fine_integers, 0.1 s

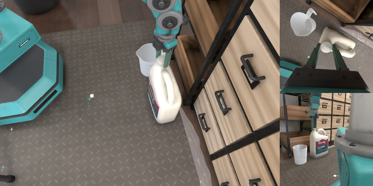R 617 369 292, 0 1 -100, 93 -37 -1, 40. Camera 815 -48 917, -27 36 -89, 82 58 -1
61720,36906,29181,-25880,-17576,-51,3963

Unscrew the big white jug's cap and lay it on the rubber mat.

61723,36771,28412,-24187,-19708,-24,2982
